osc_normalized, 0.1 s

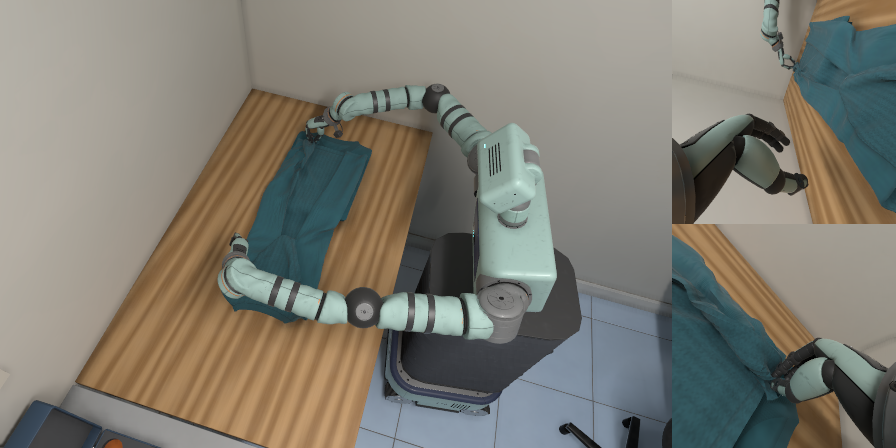R 635 -439 865, 3 0 -100, 99 -15 3, 0, tips 14 37 103, 19 46 105, 4 44 103. L 757 124 981, 46 -19 -86, 2 98 -21, 44, tips 13 -11 105, 18 -67 105, 3 -68 106. Base. Camera 449 698 2061, 4 -55 -83, -99 -15 5

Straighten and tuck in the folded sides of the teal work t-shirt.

[0.002, -0.017, 0.000, 0.000, 0.000, 0.000, 1.00, -0.001, -0.015, 0.009, 0.001, 0.008, 0.006, 0.000, 0.000, 0.000, 0.000, 0.000, 0.000, 0.000, 0.000, 0.000, -0.09, 0.000, 0.000, 0.000, 0.000, 0.000, 0.000, 0.000, 0.000, 0.000, 0.000, 0.000, 0.000]
